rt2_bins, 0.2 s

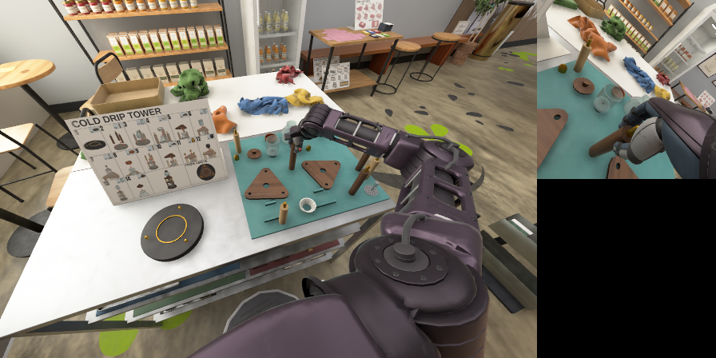R 517 -353 949, 0 0 -100, 97 -25 0, 18, tips 13 24 104, 20 54 105, 5 55 105, -8 34 50, -18 34 45. Base. Head -28 52. Camera 118 -38 1394, 55 -29 -78, -46 -89 0

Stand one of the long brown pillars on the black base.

0 128 138 140 127 129 134 244 128 128 128 128 128 128 128 128 128 128 128 128 128 128 127 128 128 128 128 128
